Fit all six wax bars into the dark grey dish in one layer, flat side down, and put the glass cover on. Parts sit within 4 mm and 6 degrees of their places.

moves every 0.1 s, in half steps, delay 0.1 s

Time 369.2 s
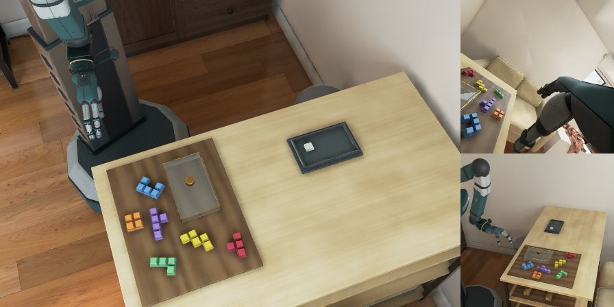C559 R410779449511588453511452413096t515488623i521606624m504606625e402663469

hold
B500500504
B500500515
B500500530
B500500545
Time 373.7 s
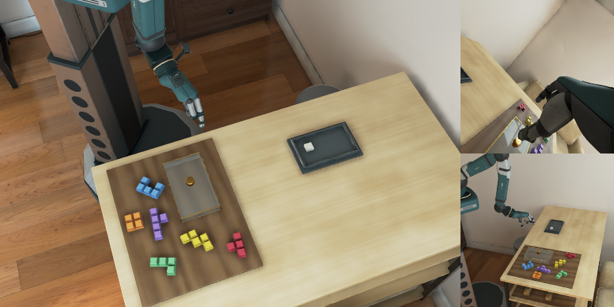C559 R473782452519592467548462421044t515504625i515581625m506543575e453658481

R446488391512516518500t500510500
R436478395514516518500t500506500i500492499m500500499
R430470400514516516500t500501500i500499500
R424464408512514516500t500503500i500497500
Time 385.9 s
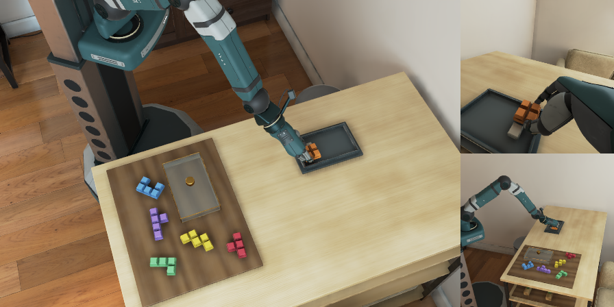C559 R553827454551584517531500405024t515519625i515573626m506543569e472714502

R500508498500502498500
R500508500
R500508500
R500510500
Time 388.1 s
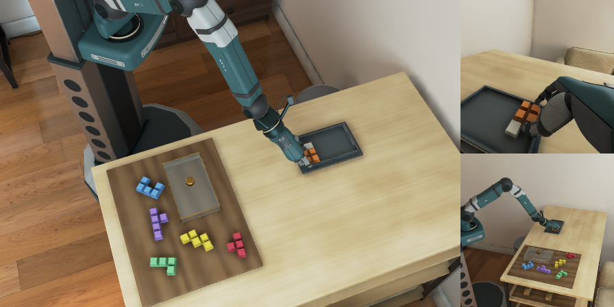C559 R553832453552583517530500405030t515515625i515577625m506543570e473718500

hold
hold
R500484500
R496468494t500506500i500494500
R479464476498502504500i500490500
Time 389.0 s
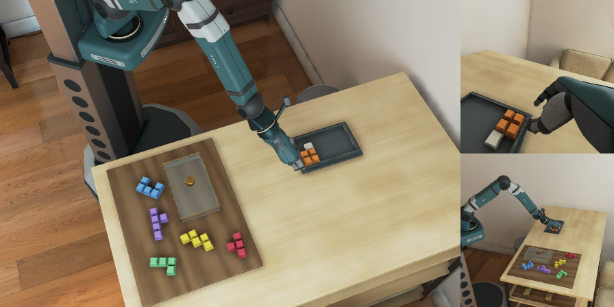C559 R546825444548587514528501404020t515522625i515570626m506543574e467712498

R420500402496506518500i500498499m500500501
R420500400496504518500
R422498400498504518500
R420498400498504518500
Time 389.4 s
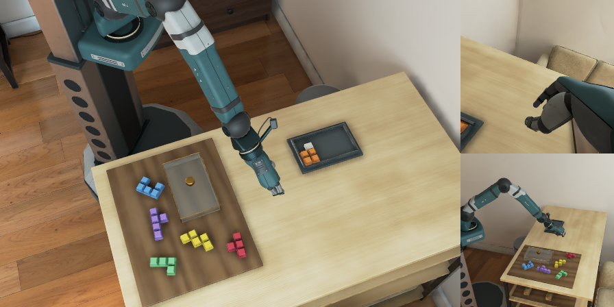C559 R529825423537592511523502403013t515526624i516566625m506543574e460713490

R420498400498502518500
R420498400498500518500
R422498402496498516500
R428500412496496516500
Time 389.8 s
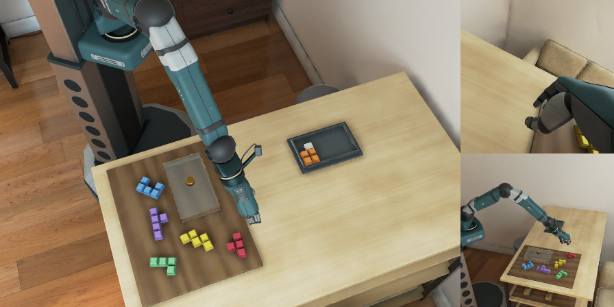C559 R512825401524597510521505402014t515526624i516567625m506543575e453718481

R436502423498496514500
R455510447498498510500
R473518469
R488516486498500502500
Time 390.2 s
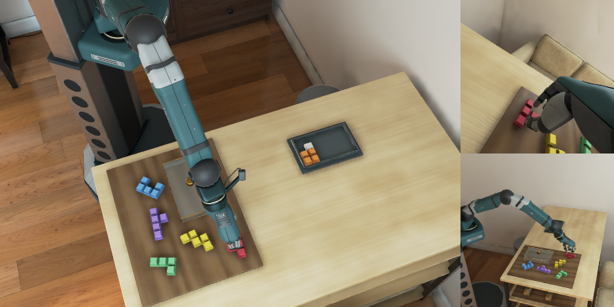C559 R498826385514599510523506403014t515526624i516567625m506543575e448726474

R494506494
hold
R500498500500500500500
hold
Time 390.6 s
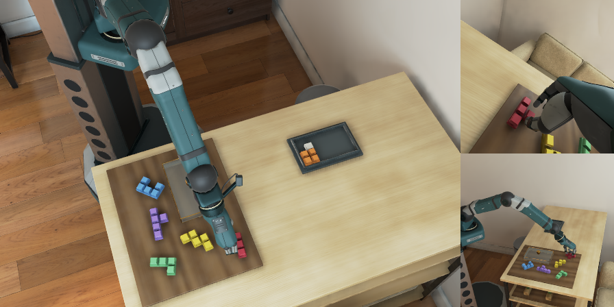C559 R497828384513599509523506403014t515526624i516567625m506543575e448727473

R500502500
R500508500
R500516500
R500520500
R500520500
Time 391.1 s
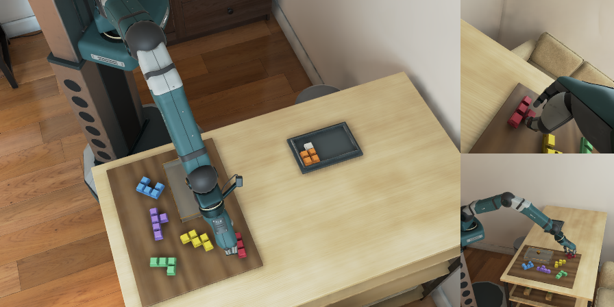C559 R497829384513599509523506403014t515526624i516567625m506543575e448728473

R500516502
R500510500
R500506500
hold
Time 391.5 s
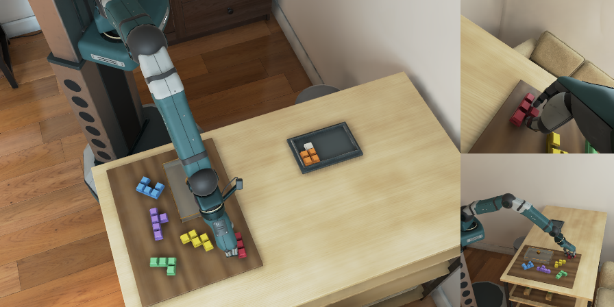C559 R497833384513599509523506403014t515526624i516567625m506543575e448730472

hold
Rt500503501i500497501
hold
Rt500504500i500497500
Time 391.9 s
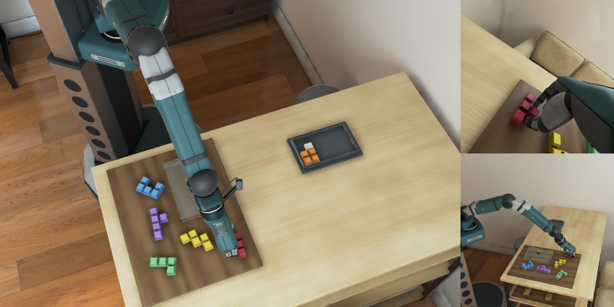C559 R497833384513599509523506403012t515527624i516566625m506543575e448731472

Rt500506500i500494500
Rt500506500i500494500
Rt500505500
Rt500503498i500497498m500500499
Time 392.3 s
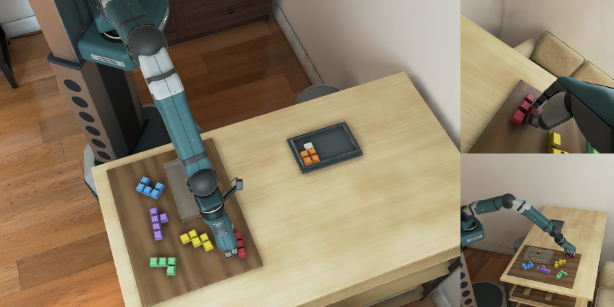C559 R497833384513599509523506403007t515531625i515562626m506543575e448731472

Rt501504498i501497498m500500497
hold
Rt500504499m500500497
Ri500497499m500500497
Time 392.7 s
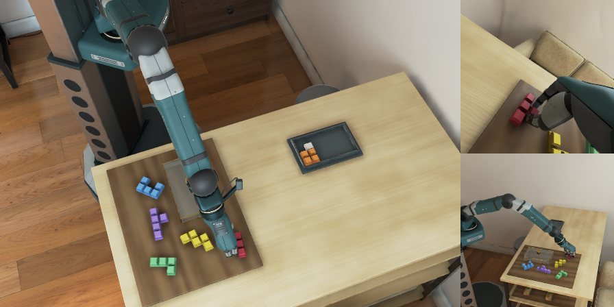C559 R497833384513599509523506403006t515531624i516562625m506543572e448731472

hold
hold
R498498502502510494500
R496498502502520486500m500500498
R494500502502530478500
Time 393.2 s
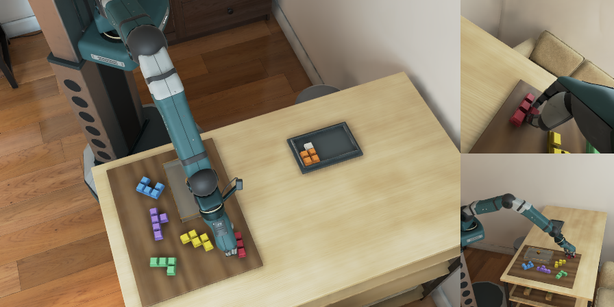C559 R497833384515598509521506402006t515531624i516562625m506544570e448730472

R494502504503536472500
R494502506501540468500
R494502506499540464500
R494504508495538460500
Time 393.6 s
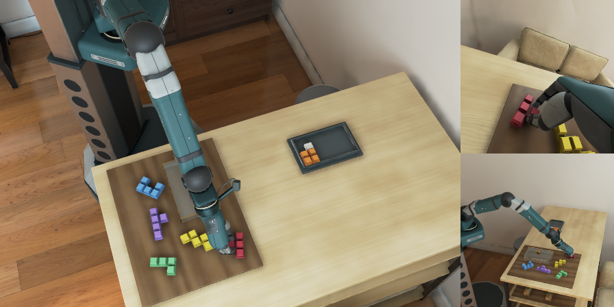C559 R497833384536593504496506400006t515532624i516562625m506544568e447727473

R494506508491536458500
R494506506491530462500
R496506506491524466500
R496506506491516474500
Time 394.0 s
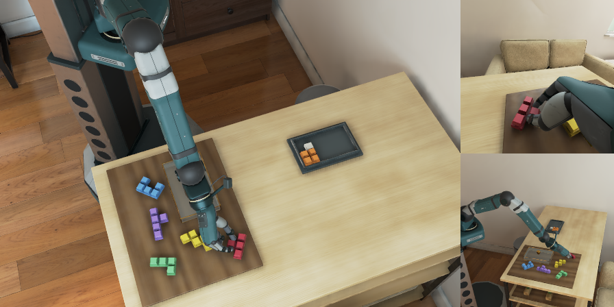C559 R496833385561578486471506404006t515532624i516562625m506544568e446726473

R498504504494510480500t501502500i500498500
R500502502496506490500t500501500i500499500
R500502500t500499500i500501500
Rt500497500i500503500
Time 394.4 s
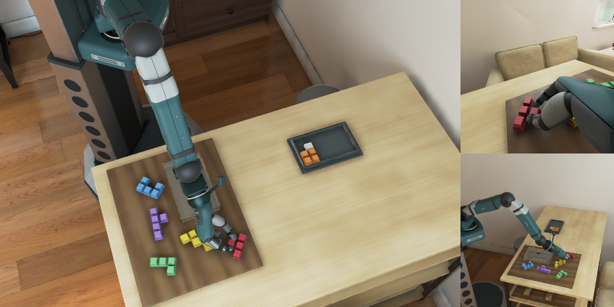C559 R496833386570567477464506407006t515531624i515562625m506544568e446727472

Rt500496500i500504500
Rt500497500
Rm500500501
Rm500500502
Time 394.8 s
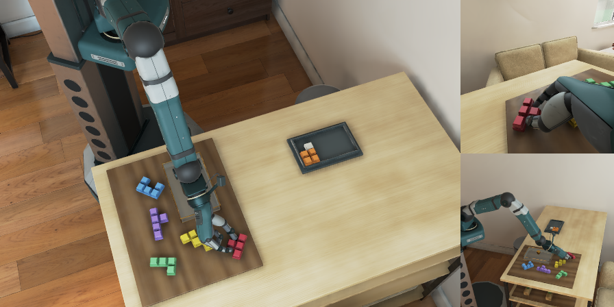C559 R496834386570567477464506407012t514527624i516566625m506544568e446728472

Ri500501500m500499504
Rt501499500
Rm500499503
Rm500500502
hold
R500496500m500501501
R500484500m500501501
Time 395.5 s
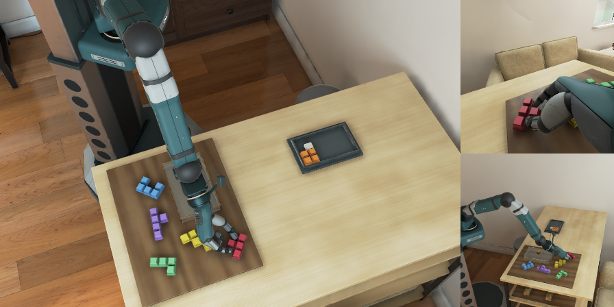C559 R496834386570567477464506407013t515527624i516567625m506542573e446728472

R500472500502498504500t500494500i500506500m500501501
R504472498506490518500t500488500i500512500
R506478496509478534500i499511500
R510484494509468546500
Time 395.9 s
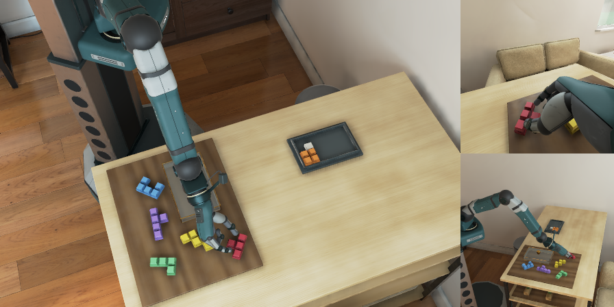C559 R497829385565574482468505405024t515519625i516574625m506543574e446724474

R510490494509460550500
R510494494505454550500i500501500
R510496496501450546500
R512496498497448544500
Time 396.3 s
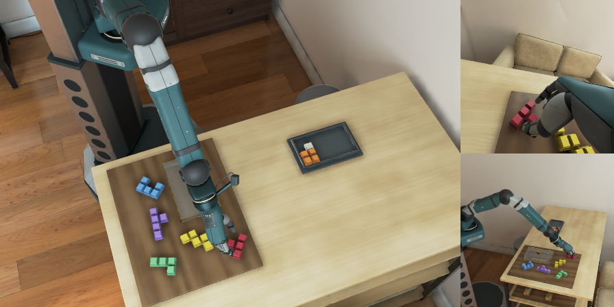C559 R497828385536593502498503400031t515515624i515579625m506543574e446723475

R512498498493446542500
R510498500489444538500
R510498502485444536500
R510500504481442534500
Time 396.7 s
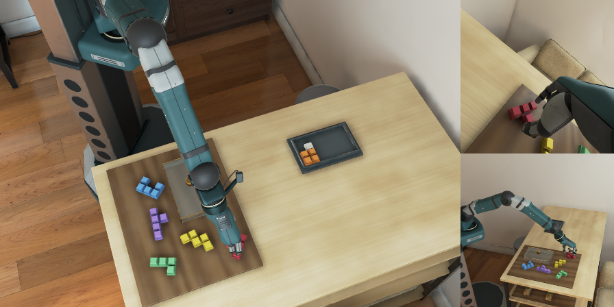C559 R498828385505600505537503407032t515515624i515579625m506543574e448726474

R508500506479444532500
R508500506475446531500
R506500506471446529500
R506504508465448527500
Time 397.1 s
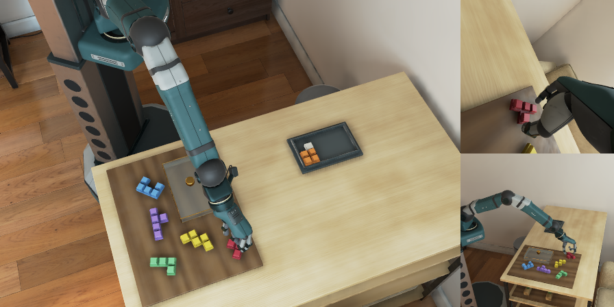C559 R499828385482597484572502431032t515515624i515579625m506543574e450726475

R504504510461450525500
R502502508460458521500
R502504506462466517500
R502504506470476513500
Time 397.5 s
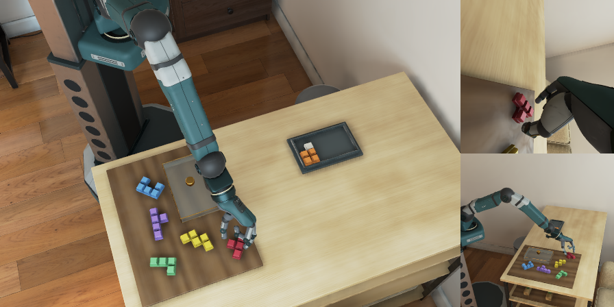C559 R500828385477584450591500459032t515515624i515579625m506543574e451723477

R500504504480486508500
R500502502488492504500
hold
hold
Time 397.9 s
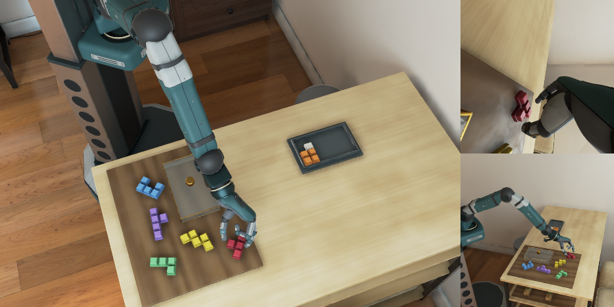C559 R500828385479575437595500468032t515515624i515579625m506543574e452723478

R498508502496498500500
R498518504490494502500
R500522504
R500522502
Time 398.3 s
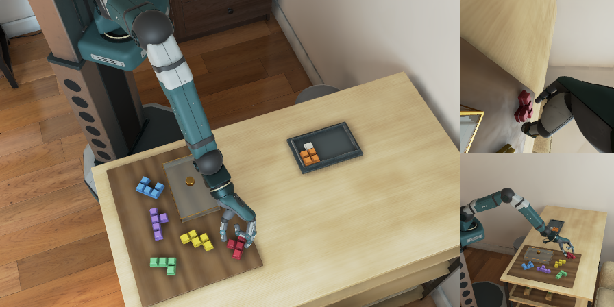C559 R500830386480572434596500471032t515515624i515579625m506543574e452724477

R500516500
R500510500
hold
hold
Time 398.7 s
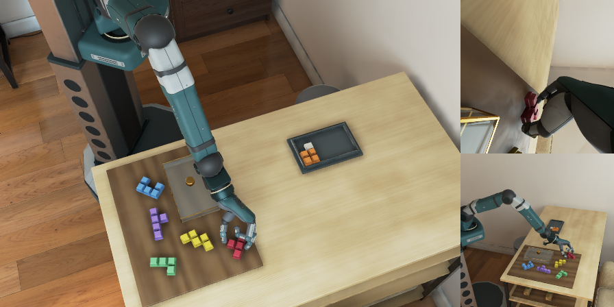C559 R500833386480572433596500471032t515515624i515579625m506543574e453726476

Rt500505500i500495500
hold
Rt500505500i500495500
Rt500504500i500495500
Rt500501500i500495500
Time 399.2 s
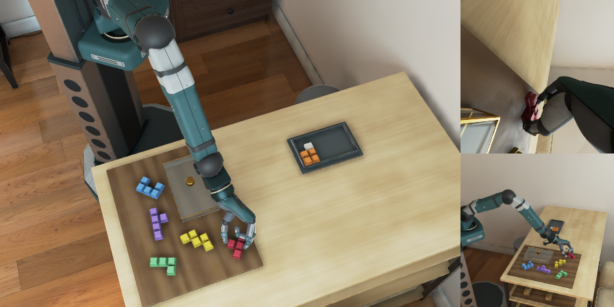C559 R500833386480572433596500471025t515519625i515574626m506543574e453726476

Rt500502500i500497500
Rt500504499i501497499m500500498
Rt500506499i500496499m500500497
Rm500500497
Rm500500497
hold
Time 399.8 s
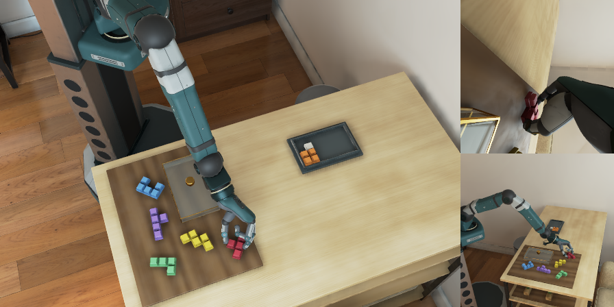C559 R500833386480572433596500471024t515520624i515573625m506544571e453726476

hold
R500498498510506496500
R500496496522514492500
R500496494530522487500
R500496492536528485500
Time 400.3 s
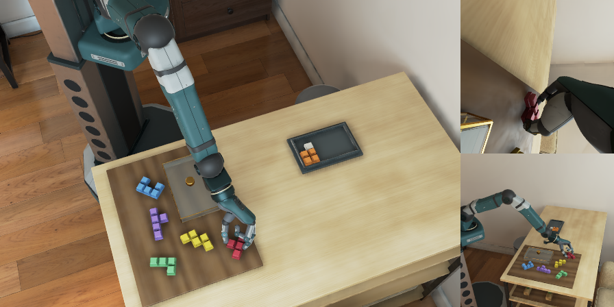C559 R500833386479577440594500466024t515520624i514573625m506544569e453726476

R500496492538534481500
R498496492536540479500
R498496492533542477500
R498496492529544475500
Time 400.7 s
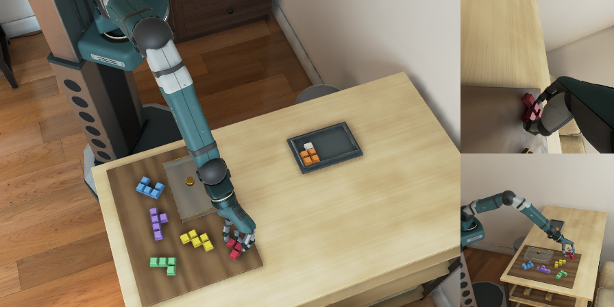C559 R500833385479593469582500443024t515520624i514573625m506544569e452728475

R496498494525546473500
R496500494523548471500
R494500494519548472500
R494500496515548470500
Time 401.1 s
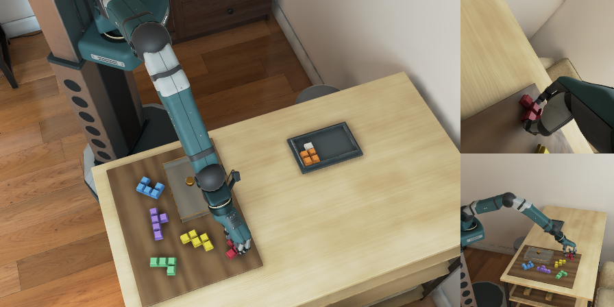C559 R500833385492599494558500418024t515520624i514573625m506544569e450730473

R494500498513548468500
R494500498511546468500
R492502498509546466500
R492502500507546464500
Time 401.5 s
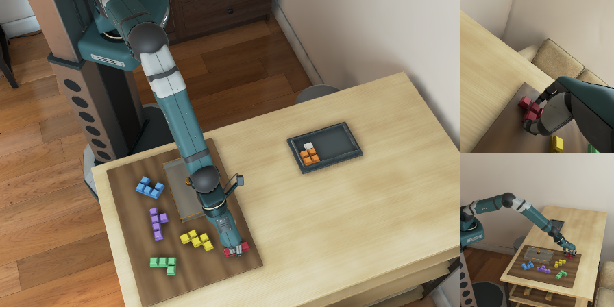C559 R499833384519598504521500402024t515520624i514573625m506544569e448728473

R492502502503544462500
R492504502499542458500
R492504504495540456500
R492506504493536456500
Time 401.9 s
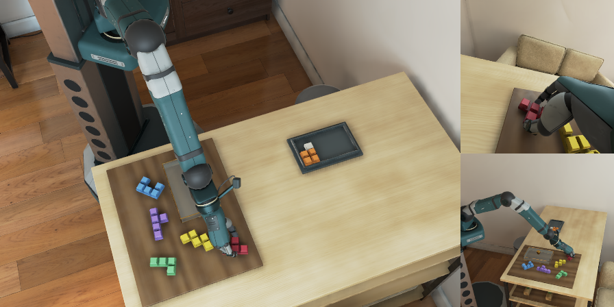C559 R499833384547588494488500401024t515520624i514573625m506544569e447727473

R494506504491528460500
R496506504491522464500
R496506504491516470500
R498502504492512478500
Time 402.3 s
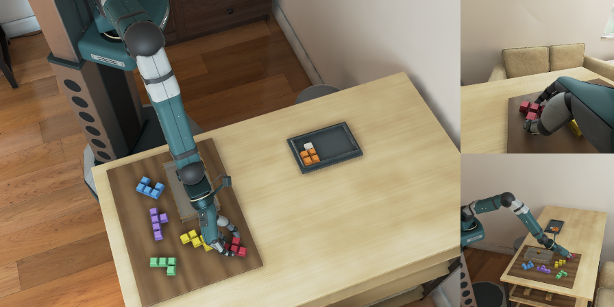C559 R498833385566572479470500405023t515520624i514573625m506544569e447728472

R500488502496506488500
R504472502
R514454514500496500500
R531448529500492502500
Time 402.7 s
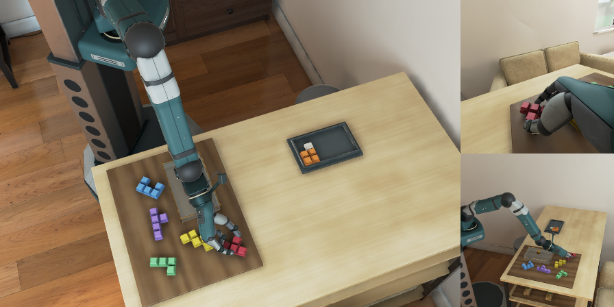C559 R498830385572564473465500406023t515520624i514573625m506544569e447727473

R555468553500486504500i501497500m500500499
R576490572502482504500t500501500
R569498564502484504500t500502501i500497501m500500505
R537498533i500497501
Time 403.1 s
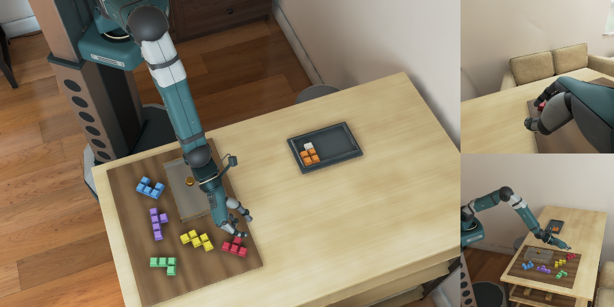C559 R509824396573566480474500404017t515524624i516568625m507543569e451720479

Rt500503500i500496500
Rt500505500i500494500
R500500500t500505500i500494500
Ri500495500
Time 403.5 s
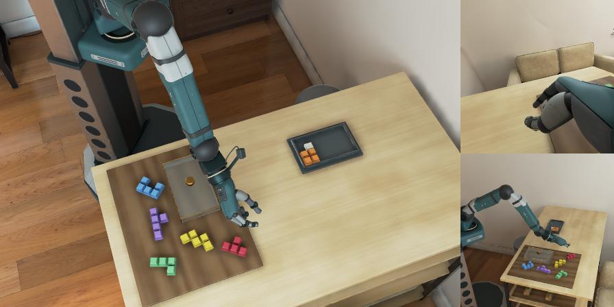C559 R514823400573566483477500403012t515527624i516564626m507543574e453719480

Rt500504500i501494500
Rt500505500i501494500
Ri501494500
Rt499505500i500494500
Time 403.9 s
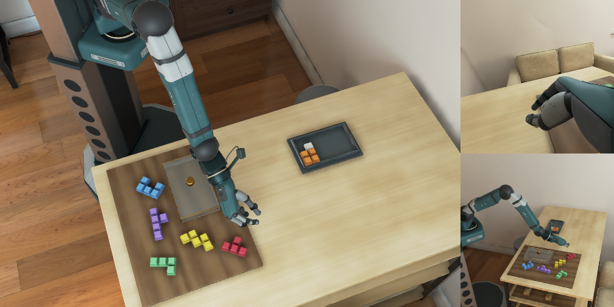C559 R513823400573566483477500403003t516532625i516557626m507543574e453719480

Rt499505500i500495500
R496498496t499505500
R490496490500502500500t500505500
R480494478500504500500t500493500i499510500
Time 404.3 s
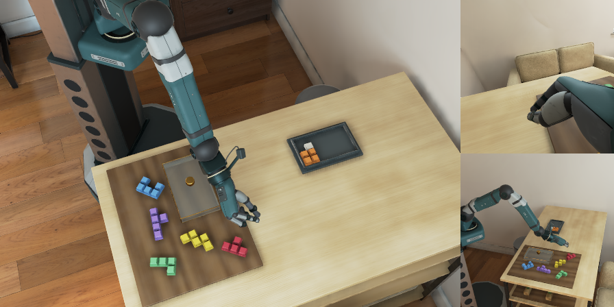C559 R513823399573566483477500403000t515538625i517551625m507543574e452719480

R463496465500508502500t500480499i498524500
R453502453500510502500t500476499i498527499
R449512449500510502500i499520500
R453522455502508502500t500491500
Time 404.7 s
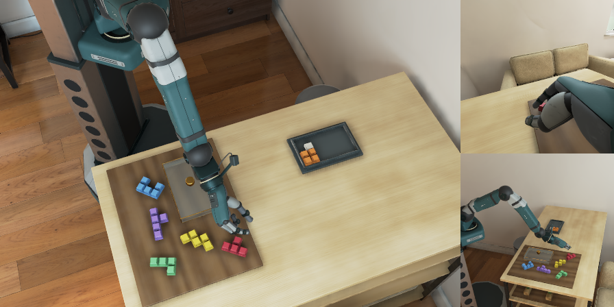C559 R506823392571567479472500404018t515523624i515570626m507543574e449720478

R467526471500506502500
R484524484
R492514494
R496504498
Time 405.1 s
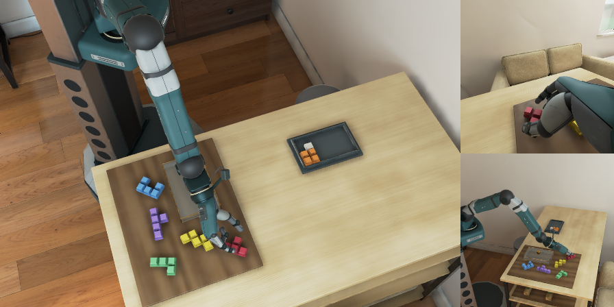C559 R499828386570568476468500405032t515514624i515579626m507543574e447724474

hold
hold
R500506500
R500514500
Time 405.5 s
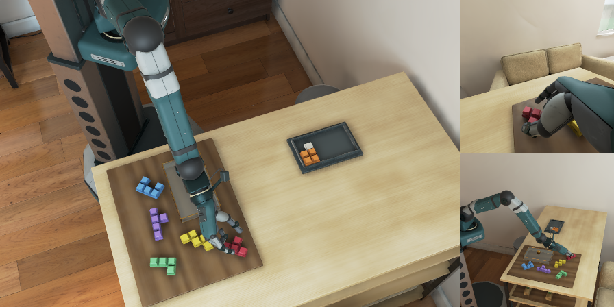C559 R499828385569568476468500405032t515514624i515579626m507543574e447725474

R500520500
R500520500
R500516502
R500510502
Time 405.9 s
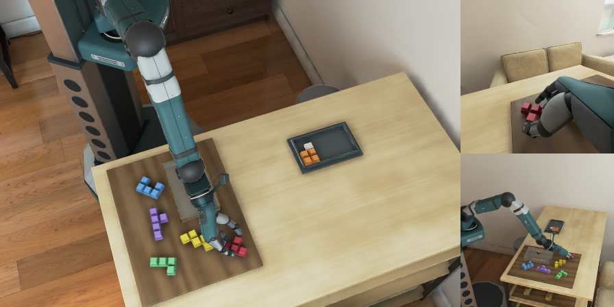C559 R499832385569568476468500405032t515514624i515579626m507543574e447728473

R500506500
hold
hold
Rt500506500i500494500
hold
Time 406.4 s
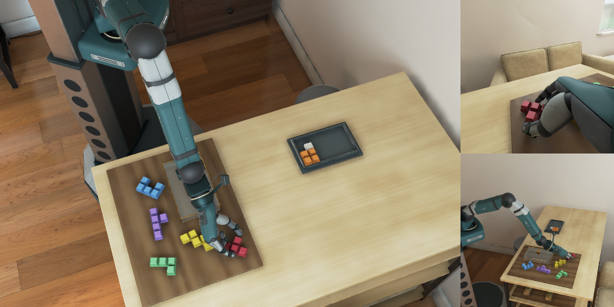C559 R499834385569568476468500405032t515514624i515579626m507543574e448729472

Rt500506500i500493500
Rt500505500i500493500
Rt501503499i501494499m500500499
Rt501504499m500500497
hold
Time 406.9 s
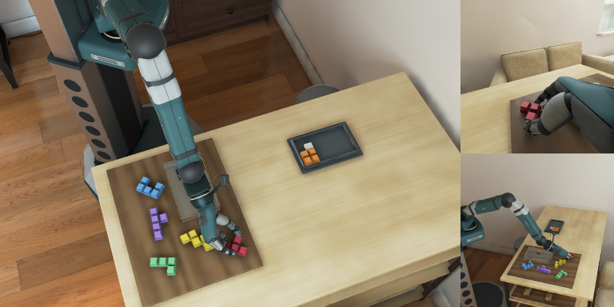C559 R499833385569568476468500405024t515519625i515572626m507543574e447729472

Rm500500497
Rm500500497
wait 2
R502498500504496508500
R502496498506490518500
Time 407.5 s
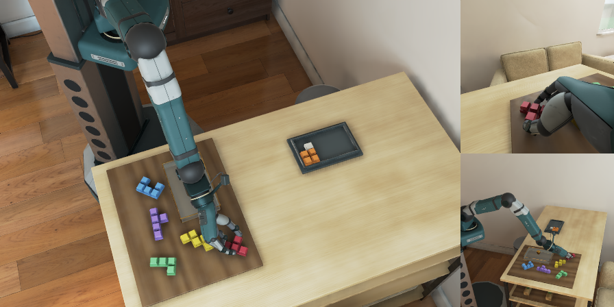C559 R499834385569568476468500405024t515519624i515572626m507544569e448729472

R504494498507484526500
R504494496509482530500
R502496496507484526500
R502496498504488518500
